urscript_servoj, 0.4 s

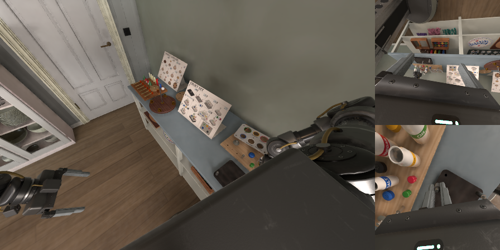R joints 42 80 -109 125 -47 -43 74, 126 -489 94, -14 -17 -97, -77 64 0, 14. L joints 102 63 -119 126 -43 14 55, 388 249 319, -7 -57 -82, 99 -13 0, 110. Torso joints 893. Base. Camera 119 -35 815, 58 -29 -76, -45 -89 0
servoj([0.7403, 1.3927, -1.9059, 2.1793, -0.8162, -0.7589, 1.2981]) # right
rq_move(222) # right
servoj([1.7728, 1.1017, -2.0765, 2.2007, -0.7556, 0.2501, 0.9615]) # left
rq_move(0) # left
set_torso([0.893])
set_base([0.000, 0.000, 0.0000])

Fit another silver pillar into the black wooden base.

servoj([0.6395, 1.3759, -1.9579, 2.1564, -0.6265, -0.8192, 1.2126]) # right
rq_move(254) # right
servoj([1.7723, 1.1011, -2.0765, 2.2008, -0.7553, 0.2492, 0.9619]) # left
